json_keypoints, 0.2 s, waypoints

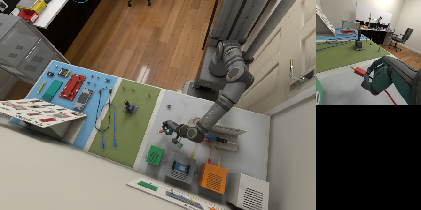R 556 -217 54, 36 -44 -82, -78 -63 -1, 0, tips 15 32 90, 17 45 92, 5 37 53. Base. Camera 729 -140 900, -34 -18 -92, -31 95 -7
{"arm": {"points": [512.6, -164.7, 153.1, 563.6, -210.9, 54.2, 548.0, -223.4, 54.0], "thumb": [15.3, 32.5, 90.3], "index": [16.7, 45.5, 91.7], "middle": [5.3, 37.4, 53.3]}, "base": [0.0, 0.0, 0.000]}

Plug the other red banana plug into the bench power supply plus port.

{"arm": {"points": [512.4, -124.2, 178.5, 568.8, -162.7, 79.3, 554.2, -176.5, 78.4], "thumb": [16.2, 39.1, 86.9], "index": [17.2, 39.2, 88.1], "middle": [5.3, 37.5, 53.4]}, "base": [-0.1, 0.0, 0.000]}
